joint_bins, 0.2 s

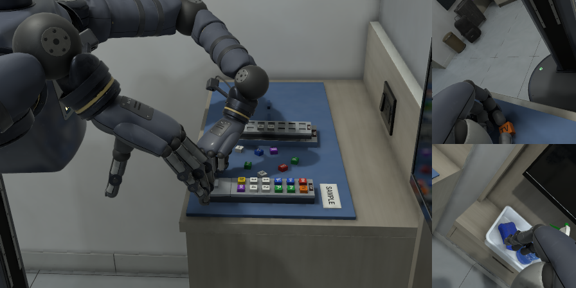R joints 102 104 -64 144 -85 86 -139, 319 -347 261, 0 0 -100, 100 0 0, 96, tips 15 -12 123, 21 106 124, 4 106 125, -13 107 122, -28 104 102. L joints 80 40 -99 105 118 -67 -82, 378 86 12, -3 -2 -100, 72 69 -3, 3, tips 18 -33 105, 18 -59 107, 6 -44 72, -10 -40 64, -21 -39 58. Torso joints 613. Base. Camera 403 -959 643, -1 89 -47, 100 0 -3

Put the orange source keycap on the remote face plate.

128 128 128 128 128 128 128 255 128 128 128 128 128 128 128 128 128 128 128 128 128 128 128 130 133 130 134 128 132 137 0 128 126 128 129 129 129 127 128 127 128 128 127 128 128 127 128 128 128 128
